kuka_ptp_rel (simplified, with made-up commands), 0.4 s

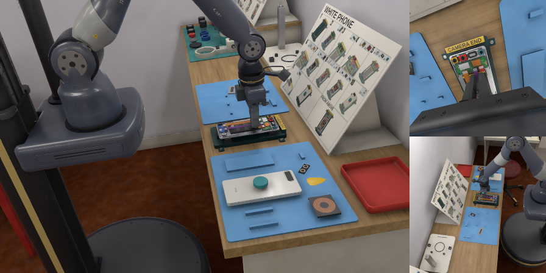R joints 1 49 96 0 34 -1, 483 -5 44, 1 0 -100, 1 -100 0, 8. Torso joints 505. Base. Camera 316 -914 593, 2 85 -53, 99 -10 -12

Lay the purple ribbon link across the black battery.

PTP_REL {A1 -0.02, A2 -0.31, A3 0.47, A4 -0.03, A5 -0.09, A6 0.06}
GRIP(23.2)
